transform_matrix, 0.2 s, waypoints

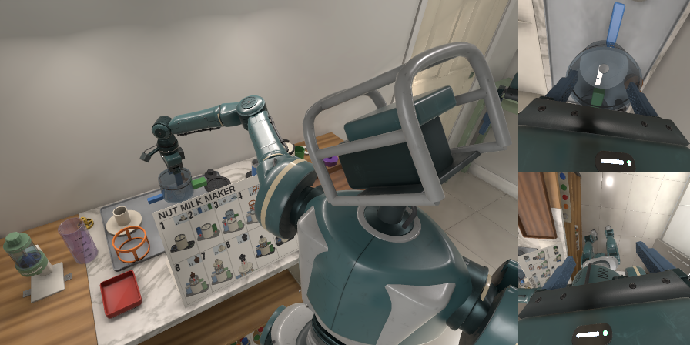R 333 -116 1419, 0 0 -100, 0 -100 0, 110. L 69 726 1027, 1 -1 -100, 31 95 0, 89. Base. Camera -385 -77 1734, 59 52 -62, 66 -75 0
right matrix: 1.000 0.000 0.000 0.333 0.000 -1.000 0.000 -0.116 0.000 0.000 -1.000 1.419; gripper: 0.110
left matrix: -0.949 0.314 0.011 0.069 0.314 0.949 -0.007 0.726 -0.012 -0.003 -1.000 1.027; gripper: 0.089
base: 0.000 0.000 0.000

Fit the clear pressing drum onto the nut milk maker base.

left matrix: -0.949 0.314 0.011 0.069 0.314 0.950 -0.005 0.726 -0.012 -0.002 -1.000 1.027; gripper: 0.093
base: 0.008 -0.003 0.000
